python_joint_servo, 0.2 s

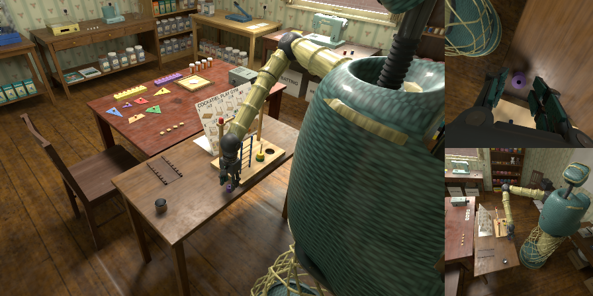R joints 94 26 45 117 71 51 -2, 542 -57 53, 0 0 -100, 99 14 0, 50. Torso joints 803. Base. Camera -87 604 977, 56 -55 -62, -70 -72 0
arm.servo_j([1.639, 0.445, 0.792, 2.038, 1.244, 0.882, -0.026])
arm.gripper.move(0.050)
torso.move(0.803)
base.move(0.000, 0.000, 0.000)

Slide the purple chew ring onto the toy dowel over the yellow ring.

arm.servo_j([1.608, 0.435, 0.781, 2.012, 1.215, 0.867, -0.018])
